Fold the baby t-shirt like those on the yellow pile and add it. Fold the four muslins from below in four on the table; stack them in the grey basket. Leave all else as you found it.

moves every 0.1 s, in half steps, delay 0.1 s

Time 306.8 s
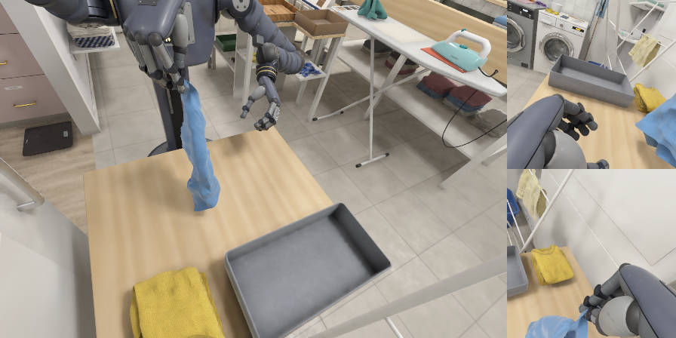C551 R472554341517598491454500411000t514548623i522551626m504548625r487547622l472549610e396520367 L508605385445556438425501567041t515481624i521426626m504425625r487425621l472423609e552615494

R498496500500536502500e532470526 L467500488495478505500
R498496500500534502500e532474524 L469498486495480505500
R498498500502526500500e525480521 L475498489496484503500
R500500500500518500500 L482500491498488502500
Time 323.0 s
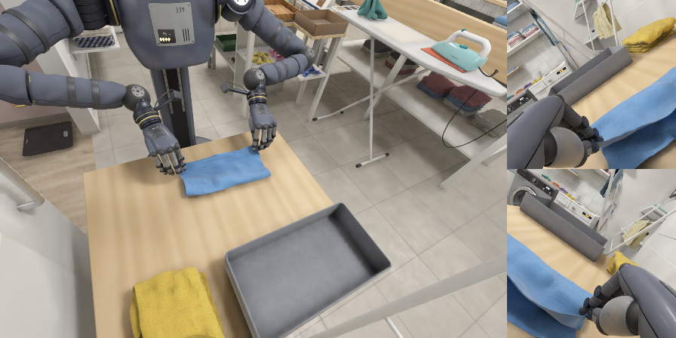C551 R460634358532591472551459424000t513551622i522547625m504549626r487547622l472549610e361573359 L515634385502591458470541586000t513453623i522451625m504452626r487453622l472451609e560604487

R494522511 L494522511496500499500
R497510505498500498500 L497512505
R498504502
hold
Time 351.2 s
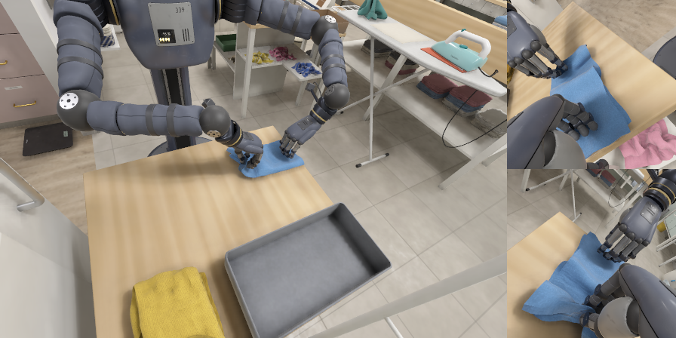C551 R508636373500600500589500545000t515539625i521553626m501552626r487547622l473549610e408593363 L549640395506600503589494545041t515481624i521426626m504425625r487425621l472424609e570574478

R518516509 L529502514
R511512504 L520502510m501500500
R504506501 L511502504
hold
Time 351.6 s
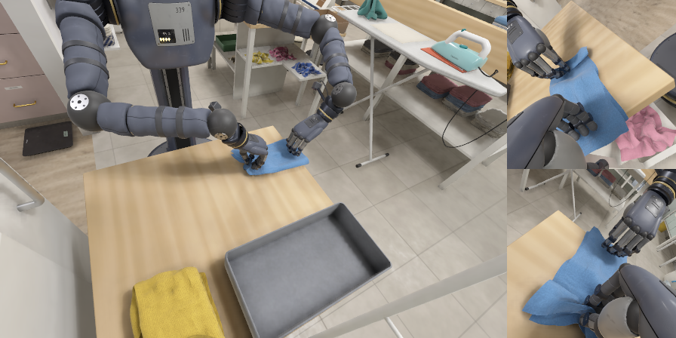C551 R511639375500600500589500545000t515539625i521553626m501552626r487547622l473549610e412595365 L555640398506600503589494545041t515481624i521426625m504425625r487425621l472424609e570574481

hold
hold
R502504500
R500508500
R500510500
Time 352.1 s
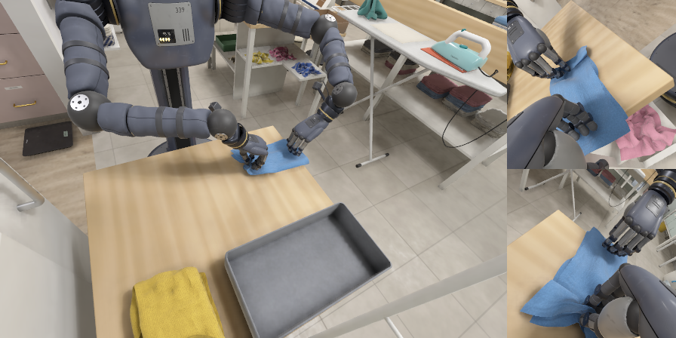C551 R511640375500600500589500545000t515539625i521553626m501552626r487547622l473549610e412595365 L555640398506600503589493545041t515481624i521426625m504425625r487425621l472424609e570574481

R498512498 Lm499501500
Li501500500
hold
hold
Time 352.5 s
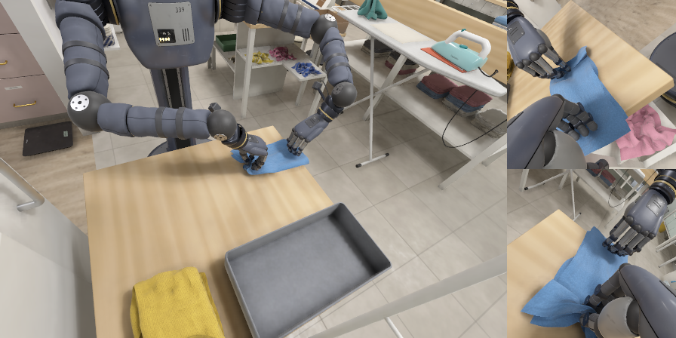C551 R511640375501600500589499545000t515539625i521553626m501552626r487547622l473549610e412595365 L555640398506600503589493545040t515481624i521426625m504426625r487425621l472424609e570574481

R498510498
R495510497t505537481i498479491m504491495r500504500l499504500
R493510495t502513493i499497497m503502498r499515502l497511501
R491510496t500490499i500514500m501513500r499524502l498523501 Li500500501m501500501
R491508496t500482500i500518499m501516500r500516499l500518500
R493504495t500479501i500519499m501517500r501508498l502510499 Li499500500
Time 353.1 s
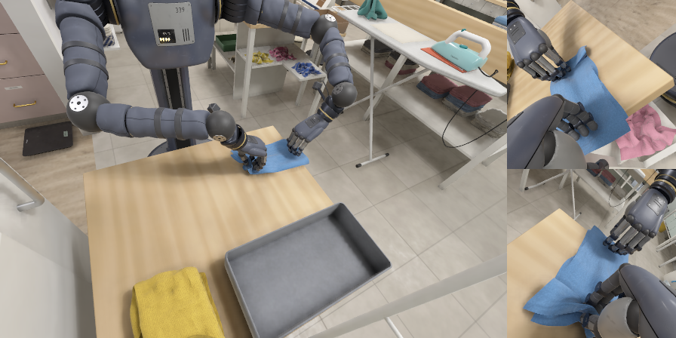C551 R510641374500600500589500545002t515540623i521556626m504557625r486561624l470561611e411596365 L555640398506600503589493545040t515481624i522426625m504426625r487425621l472424609e570574481

R493504497t500488500i500515498m501514499r501504498l502505499 Li499500500
R495502497t500497500i500510499m500509499
R495502497t500501500
R495502497i500498501m500502501r500501500
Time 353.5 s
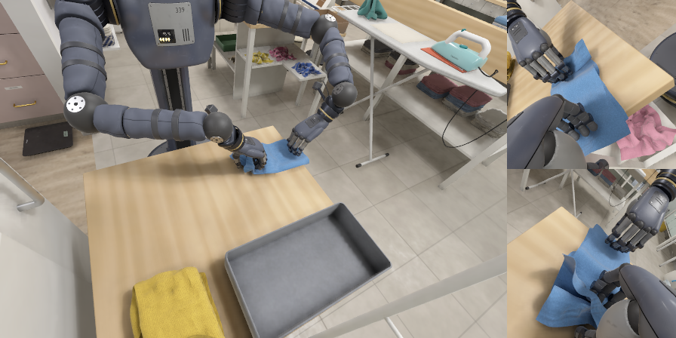C551 R508641374500600500589500545039t515521624i521576624m504575624r487571621l472573610e409596364 L555640398506600503589493545040t515481624i521426626m504426626r487425621l472424609e570574481

R493502497i500495501m500498501 Li500499500m500499500
R495502497i500494501m500495501
R497502496i500494500m500495500
Ri500495500m500496500
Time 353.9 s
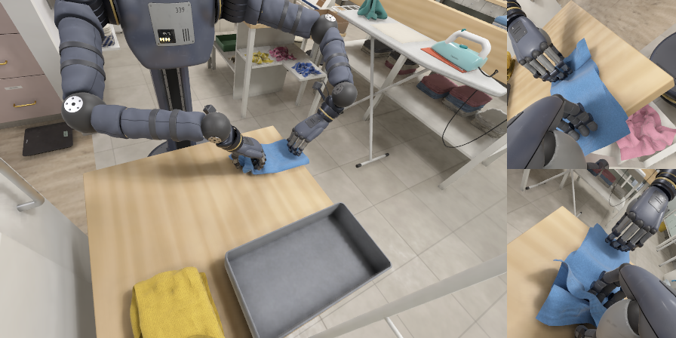C551 R507641373500600500589500545037t515522624i521574625m504575625r487572621l473573610e408596364 L555640398506600503589493545040t515481624i521426626m504426626r487425621l472424609e570574481

Rm500497500 Lm499499499
Rm500499500
hold
Rm500501500 Lm500500501
Li500499499
R500500500497500507500
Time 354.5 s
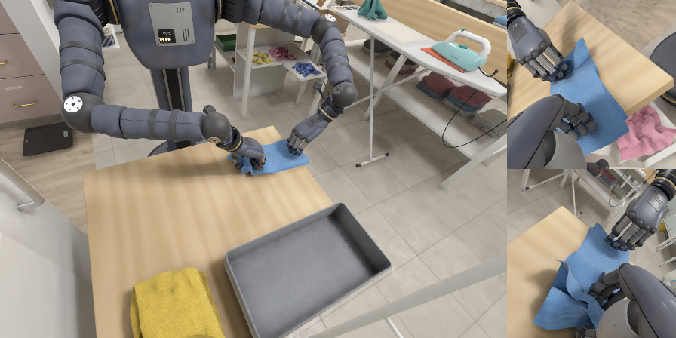C551 R507641373500600500589500545033t515522624i521571625m504571625r487572621l473573610e408596364 L555640398506600503589493545041t515481624i521426626m503425625r487425621l472424609e570574481

R500496500494500511500 Lm501501500
R498494500493500514500
R496494503493500516500i501499500 Li500501501
R488498502494500511500i500501500
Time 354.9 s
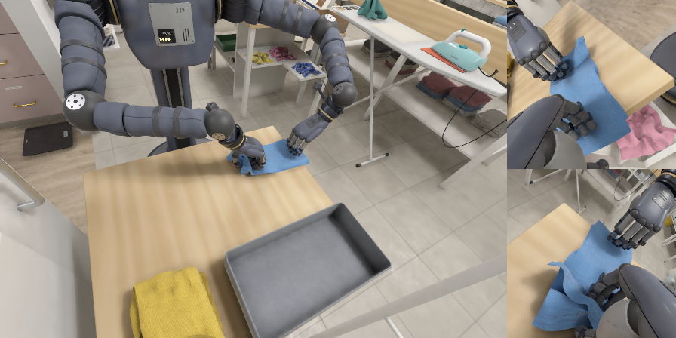C551 R507640373494600497589507545033t515522624i521570625m504571625r487572621l473573610e411593364 L555640398506600503589493545041t515481624i521425625m504426625r487425621l472424609e570574481

R480498502
R472500502e474498491
R469502500e469496490
R472502502500504500500
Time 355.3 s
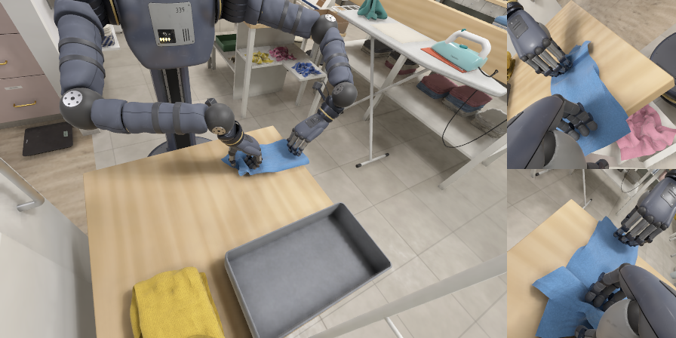C551 R503640373489599494589512544034t515522624i521571625m504571625r487572621l473573610e409592363 L555640398506600503589493545041t515481624i521425626m504426625r487425621l472424609e570574481

R475500505500510500500 Lm499500500
R477500507500514500500
R476502505500514500500
R476502505502514500500
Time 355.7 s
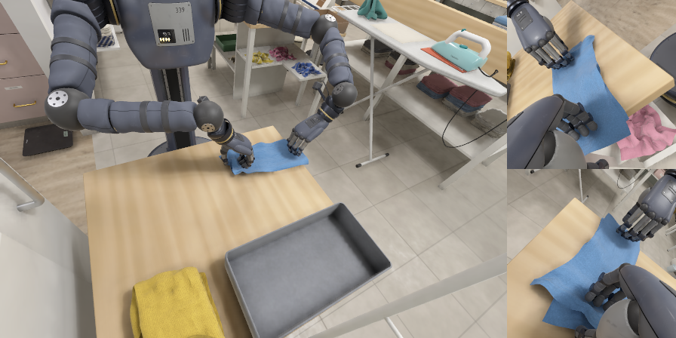C551 R498640374489599495591512540034t515522624i521571625m504572625r487572621l473573610e403592361 L555640398506600503589493545041t515481624i521426626m504426625r487425621l472424609e570574481

R477500507502512500500
R481500506500510502500
R487500505500508502500
Li501501499m501500500
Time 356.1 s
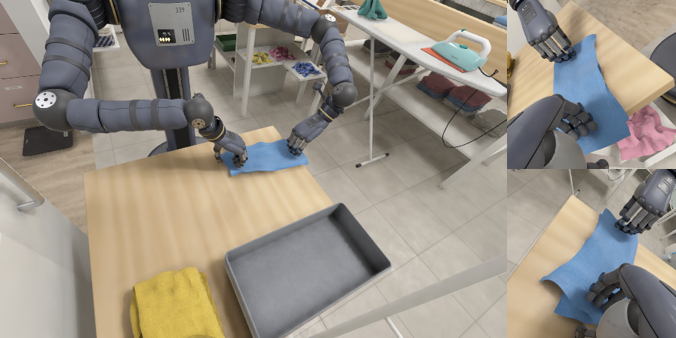C551 R492640375489599497595512530034t515522624i521571625m504572625r487572621l473573610e397592360 L555640398506600503589493545041t515481624i521426626m503426625r487425621l472424609e570574481

R498500500
hold
Lm500499500
hold
Li499499501
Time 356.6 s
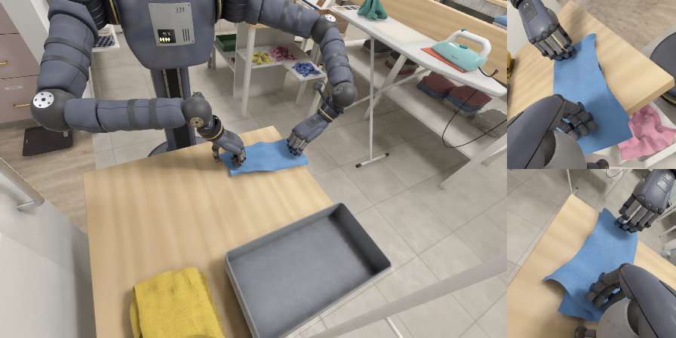C551 R491640376488599497595512529034t515522624i521571625m504572625r487572621l473573610e396592360 L555640398506600503589493545040t515481624i522427625m504426625r487425621l472424609e570574481

R502500498
R501500496500496500500
R504500491500492500500
R505500487500490500500
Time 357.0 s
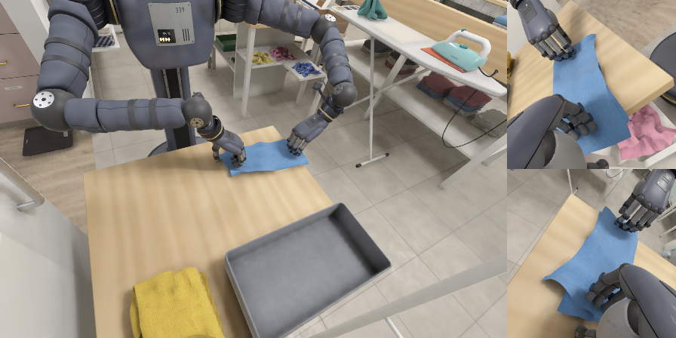C551 R492640375488599497595512529034t515522624i521571625m504572625r487572621l473573610e396592360 L555640398506600503589493545040t515481624i521426625m504425625r487425621l472424609e570574481

R507500484500488500500
R507500484500488500500
R505502485500490500500 Li500498500
R504502489500492500500
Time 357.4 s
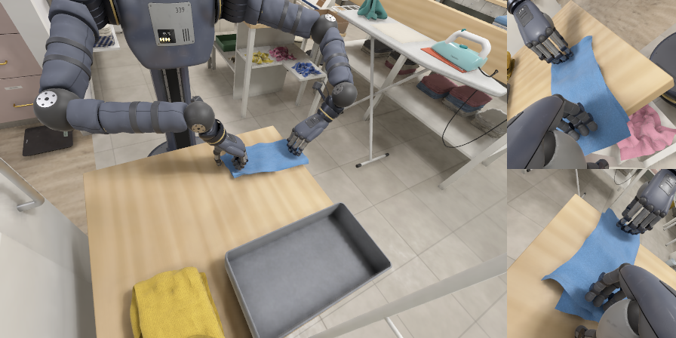C551 R493640372488599496592512537034t515522624i521571625m504572625r487572621l473573610e398592360 L555640398506600503589493545040t515481624i521426625m504425625r487425621l472424609e570574481

R503500493498494500500
hold
hold
R500502500 Lm500500501
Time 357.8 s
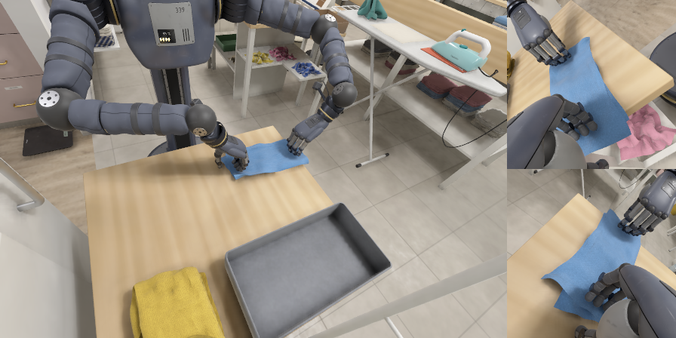C551 R493640370489599495590513541034t515522624i521571625m504571625r487572621l473573610e400592360 L555640398506600503589493545041t515481624i521426625m504425625r487425621l472424609e570574481

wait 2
Li500499501
R500498500502502498500 L500502500498500502500
R498488500505504493500 L502500502495500507500
R498480500505508487500 L502498502488500513500
R498474502506516480500 L503496504483500518500
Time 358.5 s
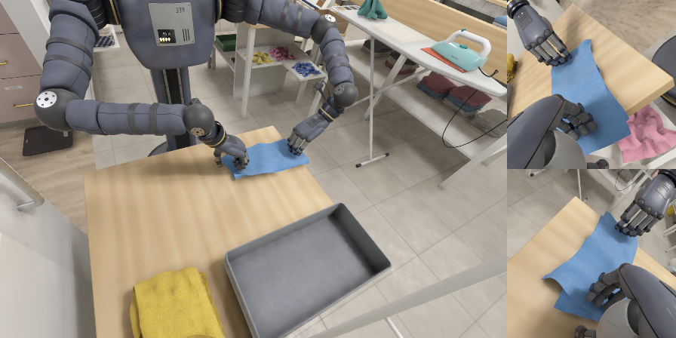C551 R493639371492600497591509540034t515522624i521571625m504571625r487572621l473573610e398592360 L555640398502600500589498545041t515481624i521425626m504426626r487425621l472424609e570574481

R499474506505522476500 L503494504480498521500i500500499m500500499
R500478508503524477500 L503498505478496521500i500501499
R500482510503526477500 L503504505477494519500
R502486512503528477500 L503506505477494517500
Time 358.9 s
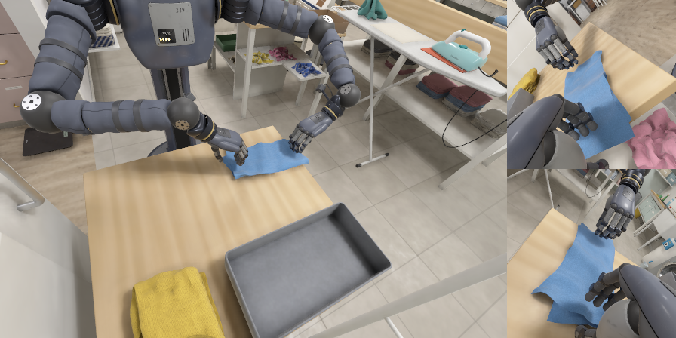C551 R494634372508600500597492524034t515522624i521571625m504571625r487572621l473573610e390595361 L555640399488598485588517545041t515481624i521426625m504426625r487425621l472424609e570577487

R502486512503528477500 L505506505477494517500
R503488514502526479500e472522512 L503508505479494517500
R503492514502526479500 L503508505479494519500
R505494513502526479500 L503508504477496519500
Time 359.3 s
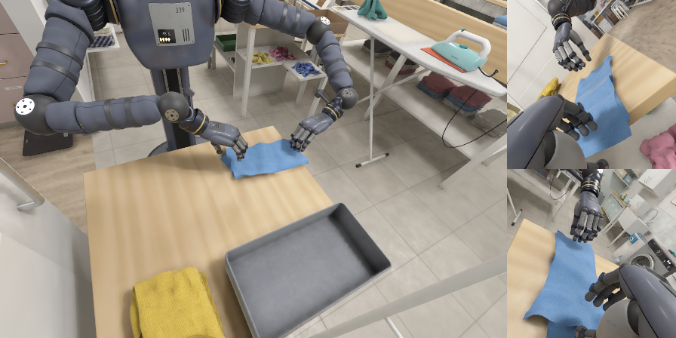C551 R495631375525597499597476504034t515522624i521571625m504571625r487572621l473573610e382600363 L556641399477592469582536545041t515481624i521426625m504426625r487425621l472424609e569580493

R503498514502528479500 L503508504477494517500
R502500512500528480500 L501508504479494517500
R504502511496528478500 L499508504481492516500e491530514
R507502513494528479500 L496508503481492518500e487538515
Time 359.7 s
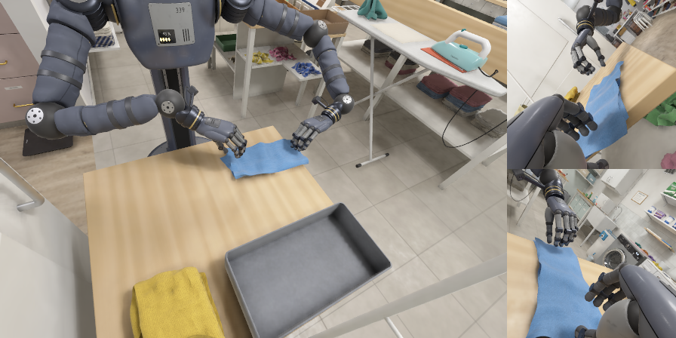C551 R497630377539592493591461485034t515522624i521571625m504571625r487572621l473573610e378610369 L556642399468582453575553541041t515481624i521426625m504426625r487425621l472424609e568584496

R505504515492528481500 L496510503481490518500e483544518
R505506513492528481500 L496510501481490516500e479552517
R504506511492530481500 L496510503481490516500e473558518
R504508509492530481500 L496508503481490516500e469562517
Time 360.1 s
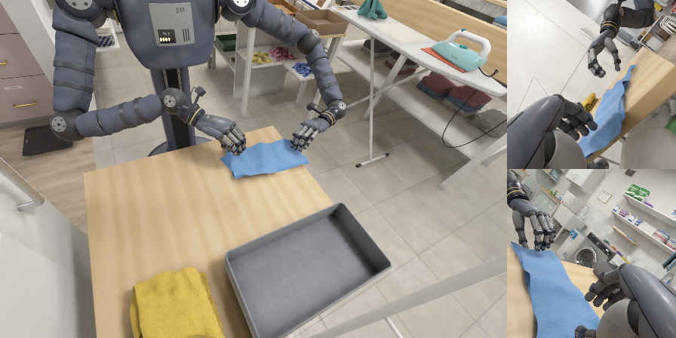C551 R498631379548586481581449471034t515522624i521571625m504571625r487572621l473573610e378624382 L555643399462572441565566538041t515481624i521426625m504426625r487425621l472424609e564593500

R504512507490528484500 L498508502481492516500e469556510
R501518506493522487500 L500508500484494513500e474544503
R500524502496516491500 L500504500490494510500e480534502
R500530500497508495500 L498502500
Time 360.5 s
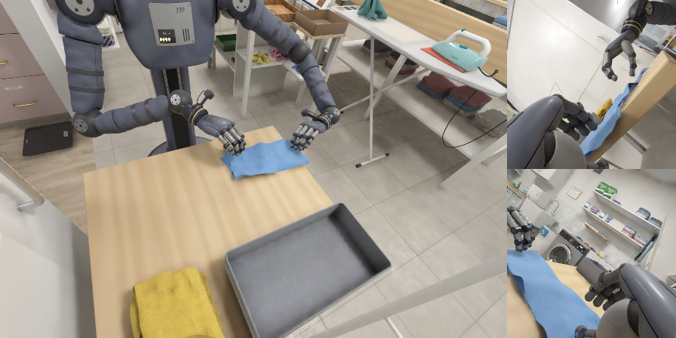C551 R499633381553578467566437458034t515522624i521571625m504571625r487572621l473573610e380635398 L555645399459557429554578532041t515481624i521426625m504426625r487425621l472424609e558604502

R500528500
R500514500
hold
hold
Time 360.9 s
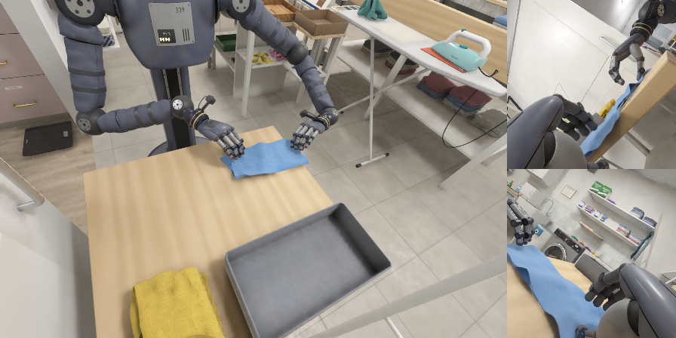C551 R499637381553577465564436458033t515523624i521571625m504571625r487572621l473573610e379638403 L554645399459556428553579531041t515481624i521426625m504426625r487425621l472424609e557607503

L497500496e493512497
L492500491e489516498
Rt499498500 L487500488e491516496
L485498487e493514495
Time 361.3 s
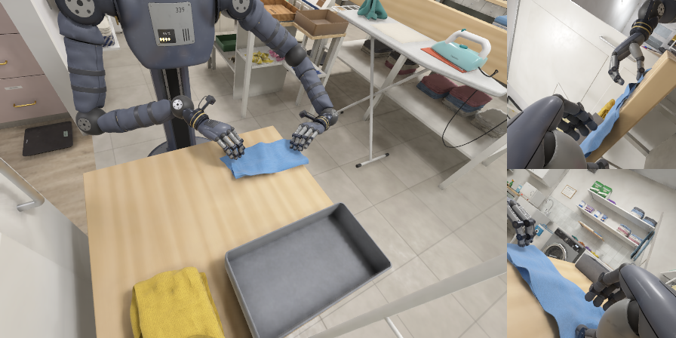C551 R499638381553577465564436458033t515524624i521571625m504571625r487572621l473573610e379638403 L553645398459556429553579532041t515481624i521426625m504426625r487425621l472424609e556608502

Rt499497501 L485498485e491514496
L485498485e491514494
L487500488e491514496
L492500491e493512495
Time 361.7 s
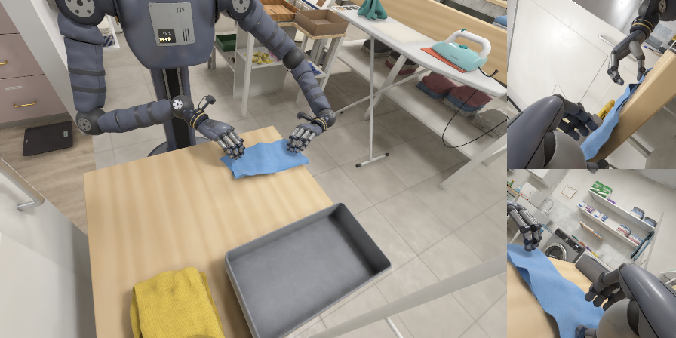C551 R499637381553577465564436458033t515523624i521571625m504571625r487572621l473573610e379638403 L550645395458556429553579531041t515481624i521426625m504426625r487425621l472424609e554611501

hold
Rt500496500 L498500498
hold
hold
L502498500t500496500i500504500m500504500r500504500l500504500
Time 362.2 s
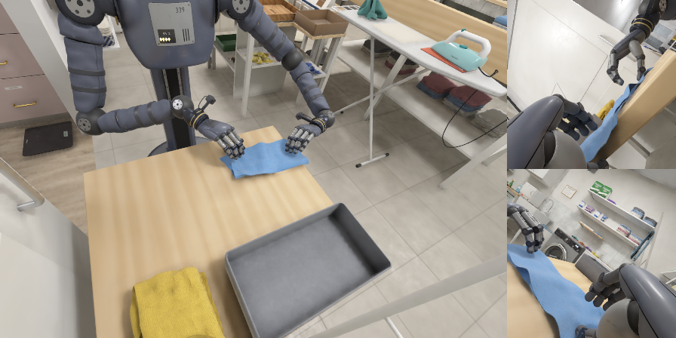C551 R499637381553577465564436458033t515523624i521571625m504571625r487572621l473573610e379638403 L549645394459556428553579531041t515481624i521426625m504426625r487425621l472424609e553613501

Rt499496501 L502494502t500495500r500505500l500505500e496504501
L504492501i500504500m500504500l500505500e494508501
Rt499496501 L502494502t500496500i500504500m500504500r500505500l500505500e494508501
L504494501t500501500i500504500m500504500r500505500l500505500e494506501
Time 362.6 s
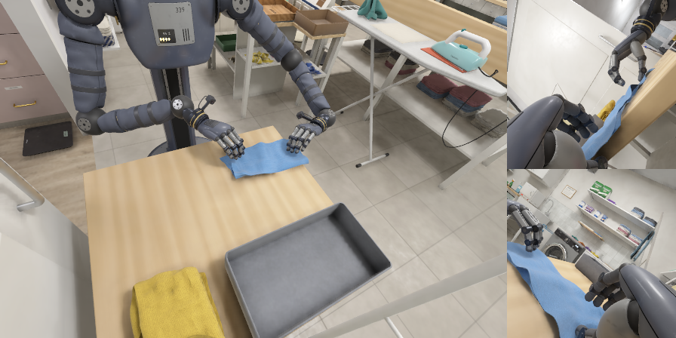C551 R499637381553577465564436458033t515523624i521571625m504571625r487572621l473573610e379638403 L550643395459556428553579531032t515477624i521430625m504430625r487430621l472429609e552614501

Rt500495500 L504494501i500504500m500504500r500505500l501505500e494506501
L504494501i500504500m500504500r500505500l501506500e494506501
L503496504i500504500m500504500r500505500l500505500e494508501
L502496502i500504500m500504500r500505500l500505500e494508501
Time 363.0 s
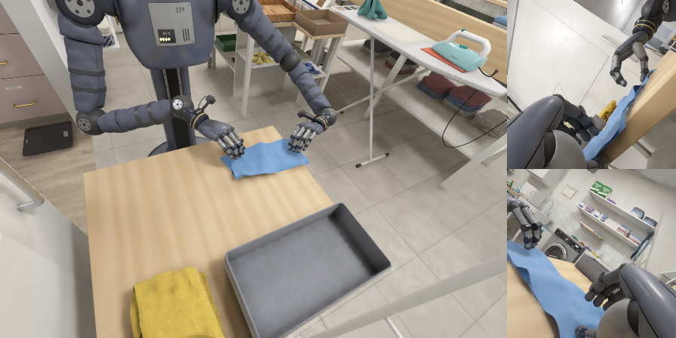C551 R499637381553577465564436458033t515523624i521571625m504571625r487572621l473573610e379638403 L551642395459556428553579532028t515478624i521435625m504435625r487437621l473436609e551615501

Rt499495501 L502496502i500505500m500504500r500505500l500505500e494508499
L502496502i500505500m500504500r500505500l500505500e494506499
L502498502i500505500m500504500r500505500l500505500e493508497
L504500501i500505500m500504500r500505500l500506500e493508497
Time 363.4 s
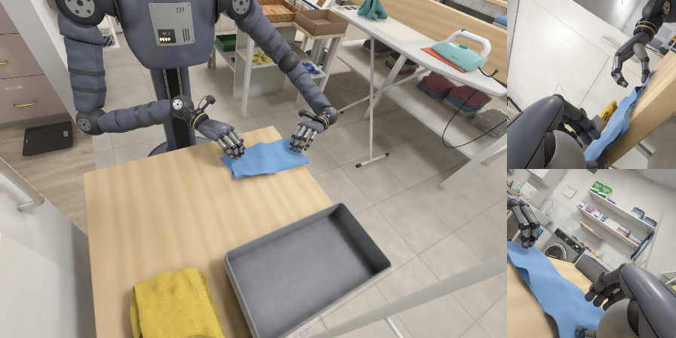C551 R499637381553577465564436458034t515523624i521571625m504571625r487572621l473573610e379638403 L551642396459556428553579531023t515478624i521440625m504440625r487442621l472441609e550616501

Li500505500m500504500r500505500l500506500e493508497
L502502502i500505500m500505500r500505500l500506500
Rt499494500 Li500505500m500505500r500505500
Li500506499m500505500r500504500
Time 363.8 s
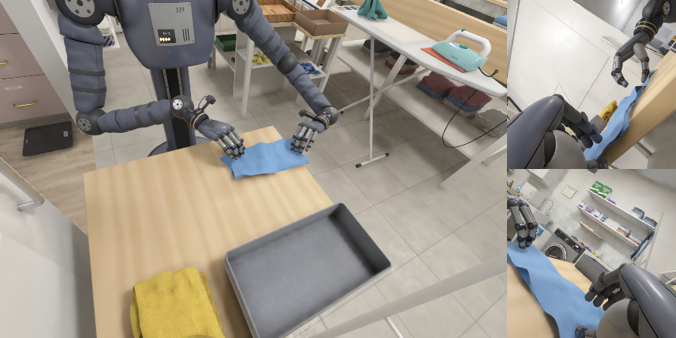C551 R499637381553577465564436458033t515523624i521571625m504571625r487572621l473573610e379638403 L552642396459556429553579531017t515478624i521447626m504446625r487449622l472450610e548618501

Li500506499m500505500r500503500
Lm500505500
Rt499495501 Lt501488499i500504499m500501499
Lt502472493i499512495m500505497
